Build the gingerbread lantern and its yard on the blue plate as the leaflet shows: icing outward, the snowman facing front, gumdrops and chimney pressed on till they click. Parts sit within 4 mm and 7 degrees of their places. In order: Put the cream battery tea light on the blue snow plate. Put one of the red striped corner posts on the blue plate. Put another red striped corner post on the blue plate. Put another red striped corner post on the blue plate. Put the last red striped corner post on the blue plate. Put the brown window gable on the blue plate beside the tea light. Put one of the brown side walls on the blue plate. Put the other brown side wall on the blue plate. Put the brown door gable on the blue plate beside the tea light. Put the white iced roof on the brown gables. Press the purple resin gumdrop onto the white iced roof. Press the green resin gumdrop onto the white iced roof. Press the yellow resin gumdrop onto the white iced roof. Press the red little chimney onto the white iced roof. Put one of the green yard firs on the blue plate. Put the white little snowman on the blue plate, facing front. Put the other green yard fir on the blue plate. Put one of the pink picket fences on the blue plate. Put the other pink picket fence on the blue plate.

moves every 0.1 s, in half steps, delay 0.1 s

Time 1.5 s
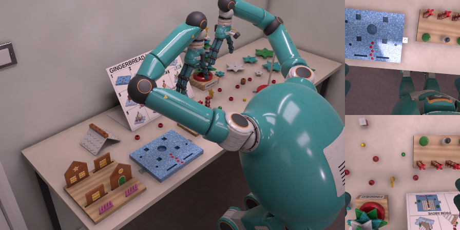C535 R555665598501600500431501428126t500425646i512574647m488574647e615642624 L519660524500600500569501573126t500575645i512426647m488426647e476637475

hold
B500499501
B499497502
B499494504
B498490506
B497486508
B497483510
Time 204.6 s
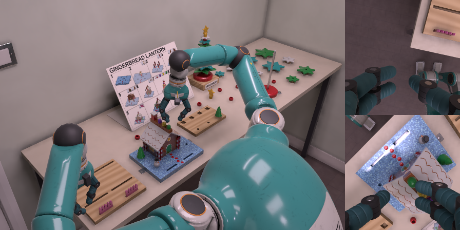C535 R505687510493600499402493484030t500476645i512524646m488523646e572648551 L440685401499600500559500581015t500516645i512484647m488484647e450648330

R562526581502458500500
R564526581502458500500
R563526579502458498500
R563526579502458498500
R563524579502458500500
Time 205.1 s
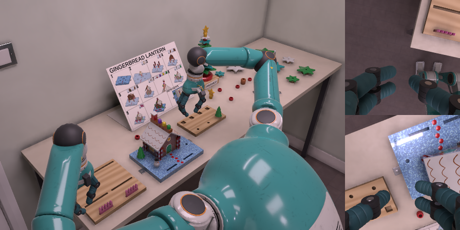C535 R522694532495600497415494448030t500476645i512524646m488523646e598652550 L440685401499600500559500581015t500516645i512484647m488484647e450648330

R564524581500458500500
R564526581500458500500
R561526579502458498500
R561524579504458497500
R564526581502458500500
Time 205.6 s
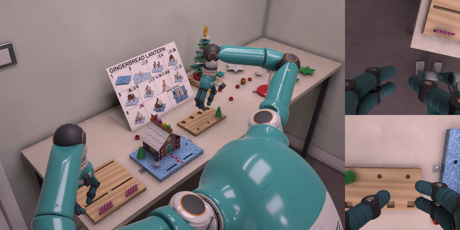C535 R539701553497600495440494420030t500476645i512524646m488523646e615650543 L440685401499600500559500581015t500516645i512484647m488484647e450648330

R563526577502458500500e533500481
R561526575502460500500
R545530560502468500500
R528540535502480500500
R511534514
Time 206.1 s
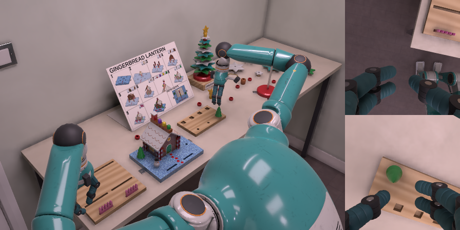C535 R554709571498600495470494405030t500476645i512524646m488523646e621650539 L440685401499600500559500581015t500516645i512484647m488484647e450648330

R503518504
hold
hold
hold
R500520498
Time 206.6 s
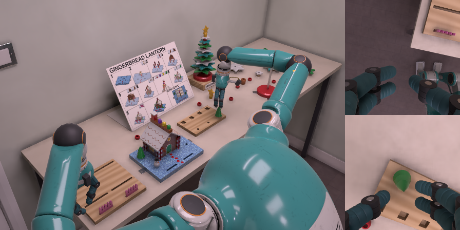C535 R555712572498600495471495404030t500476645i512524646m488523646e621650539 L440685401499600500559500581015t500516645i512484647m488484647e450648330

R500540498
R500548498
R500542500
R500526500
R500508500500498500500
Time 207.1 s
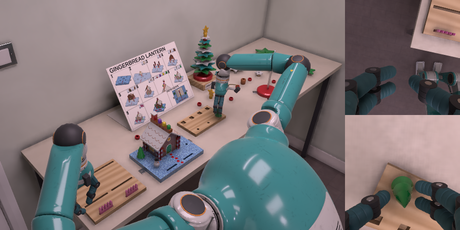C535 R555722572498600495471495404030t500476645i512524646m488523646e620650540 L440685401499600500559500581015t500516645i512484647m488484647e450648330

hold
Rt500503500i500497500m500497500
R500500500t500504500i500496500m500496500
Rm500496500
Rt500504500i500496500m500496500
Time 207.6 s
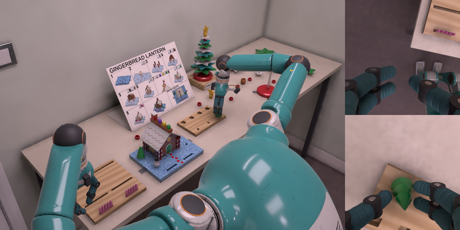C535 R555722572499600495472495404024t500479645i512521646m488520646e620650540 L440685401499600500559500581015t500516645i512484647m488484647e450648330

Rt500504500i500496500m500496500
Rt500504500m500496500
Rt500504500i500496500m500496500
Rt500504500i500496500m500496500
Rt500499500m500501500
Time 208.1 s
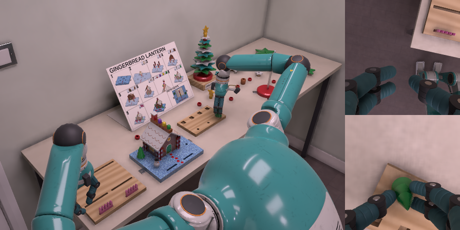C535 R555722572499600495472495404015t500484645i512516646m488515647e620650540 L440685401499600500559500581015t500516645i512484647m488484647e450648330

Rt500501500i500499500m500499500
Rt500505498i500498499m500496499
Rt500510496i500496498m500493497
Rt500507497m500495498
R500496500t500507498
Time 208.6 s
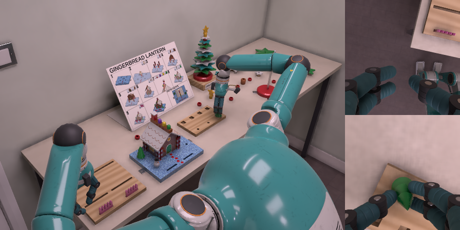C535 R555722572499600495472495404013t500485645i512515646m488514646e620650540 L440685401499600500559500581015t500516645i512484647m488484647e450648330

R500474500i500496499m500495499
R497450496500498500500
R483434479500488500500m500494498
R467430458500476500500t500507497i500494498
R448454435500462498500t500508497m500493497
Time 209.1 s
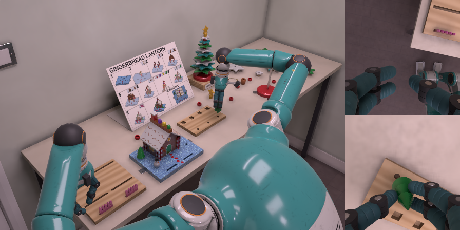C535 R551709567499600495481495402012t500485645i512515646m488515646e620650540 L440685401499600500559500581015t500516645i512484647m488484647e450648330

R437482421500454498500
R434498416500450500500t500509497i500493498m500492498
R433500414500450500500
R433500412500448500500
R433502414498450500500t500509496m500492497e429512531
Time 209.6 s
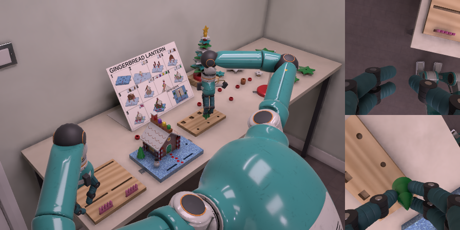C535 R534707545502600496526496404012t500486645i512515646m488514647e607653547 L440685401499600500559500581015t500516645i512484647m488484647e450648331

R434502416498450500500e420506527
R434502416500450500500
R438508419500454500500
R447518429498458500500
R464534454498472500500
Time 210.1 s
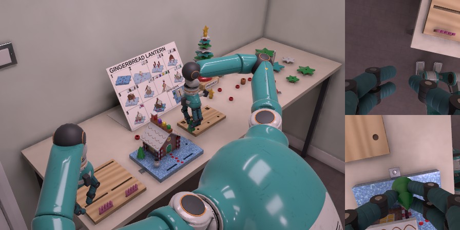C535 R517709524504600497565495424012t500486645i512515646m488514647e584655553 L440685401499600500559500581015t500516645i512484647m488484647e450648331

R483544479498488502500
R497532495
R500512500500500500500
R500500500
hold
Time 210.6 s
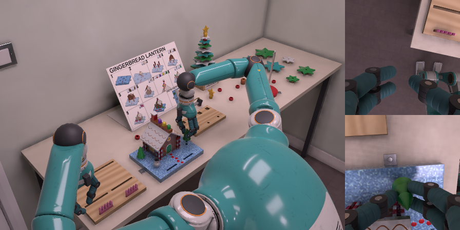C535 R515715521504600497569495428012t500486645i512514646m488514647e580658554 L440685401499600500559500581015t500516645i512484647m488484647e450648331

R500500500
R500504500498500500500
R500508500496500499500
R500510502496500499500
R500512502496500499500
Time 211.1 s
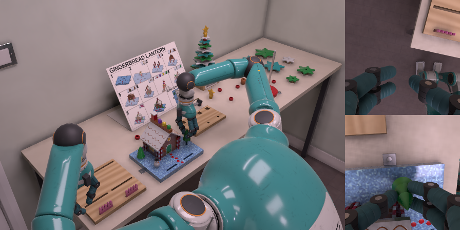C535 R515716521504600495569494428012t500486645i512514646m488514647e580659554 L440685401499600500559500581015t500516645i512484647m488484647e450648331

R500510500
R500510500
R500510500
R500510500
R500510500
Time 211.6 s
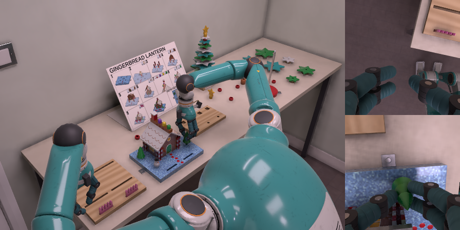C535 R515719521505600494569493428012t500486645i512514646m488514647e580660554 L440685401499600500559500581015t500516645i512484647m488484647e450648331

R500510500
R500512500
R502510500
R502506500
hold
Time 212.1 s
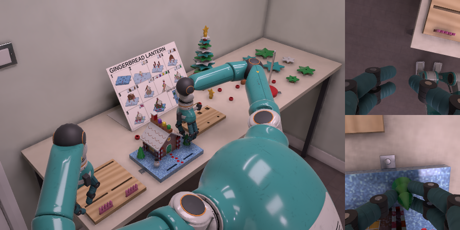C535 R515722521504600494569493428012t500486645i512514646m488514647e581661554 L440685401499600500559500581015t500516645i512484647m488484647e450648331

hold
Rt500505499i500496499m500496499 L507508515500514500500
R500498500t500501500i500500501m500499500 L515518532498530500500
R500496500t500499500i500502500m500502500 L522526548498546502500
R500490500t500498500i500503500m500503500 L528532557498556502500
R500470500t500496499i500504499m500504499 L529534561498560502500
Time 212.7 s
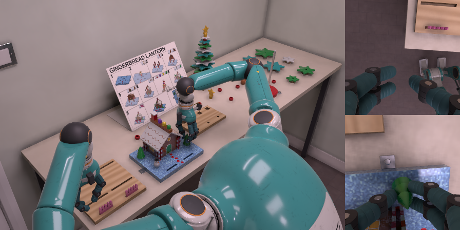C535 R515721521505600494569493428015t500484646i512516647m488516647e581661554 L443689409498600500578502563015t500516645i512484647m488484647e444648338

R500450502t500496500m500504500 L529534563498560502500
R512432508t500497500m500503500 L529534561500560502500e470498561
R526420515502500502500t500498500 L531534563500560502500e472496563
R548422527505500503500 L531534561500560502500
R567426537505500503500 L531536561500560502500
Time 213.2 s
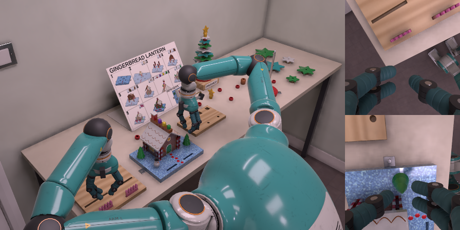C535 R518705523503600495569494428023t500480645i512519646m488520647e588654552 L451698425496600500599504512015t500516645i512484647m488484647e436648356

R574428542505500503500 L529534563501562504500
R569432539507500503500 L529534563501560504500
R558444533 L529534561500560502500
R544460524502500500500 L529534559502560502500e489516568
R523476514502500500500 L529536561502560502500e491518567
